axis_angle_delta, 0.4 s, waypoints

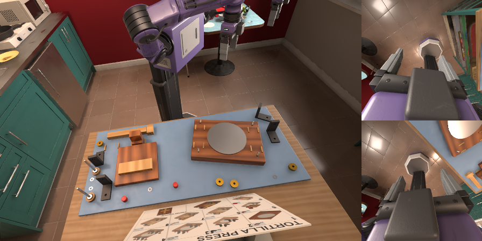R 398 -141 317, 0 0 -100, 0 -100 0, 94. L 480 270 306, 0 0 -100, 0 -100 0, 94. Base. Camera 635 -832 709, -40 51 -76, 84 53 -9

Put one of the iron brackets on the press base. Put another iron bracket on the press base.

right position: 0.2 0.0 -0.1; rotation: 0.54 0.84 -0.03 0.1
left position: 0.2 0.0 -0.1; rotation: 0.46 0.89 0.00 0.1
base: 7.3 0.0 0.0
